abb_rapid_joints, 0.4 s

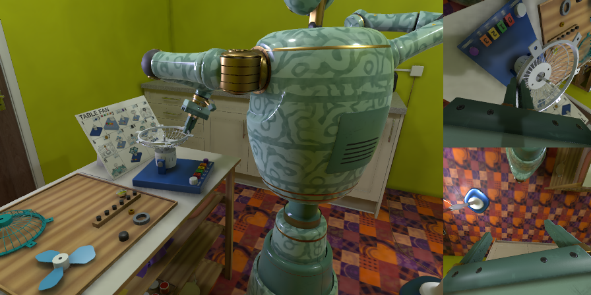R joints 49 117 -26 137 -96 110 -151, 235 -400 401, 0 0 -100, 57 82 1, 110. L joints 96 31 -111 98 118 -118 108, 459 240 191, -1 46 -89, -1 89 46, 6. Torso joints 399. Base. Camera -585 618 573, 82 -42 -38, -46 -89 0
T_ROB_R: MoveAbsJ [49.5,117.4,-25.6,136.6,-96.3,110.3,-150.6], vmax, fine, tool0;
T_ROB_R: g_MoveTo 110.0;
T_ROB_L: MoveAbsJ [96.0,31.3,-111.2,98.3,118.1,-117.6,108.4], vmax, fine, tool0;
T_ROB_L: g_MoveTo 6.3;
Set_torso [398.6];
Set_base [0.0,0.0,0.0];

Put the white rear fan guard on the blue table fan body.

T_ROB_R: MoveAbsJ [49.5,117.4,-25.7,136.6,-96.3,110.3,-150.7], vmax, fine, tool0;
T_ROB_L: MoveAbsJ [94.2,30.9,-111.4,97.4,116.0,-116.5,108.1], vmax, fine, tool0;
T_ROB_L: g_MoveTo 0.1;
Set_base [0.0,0.1,0.0];
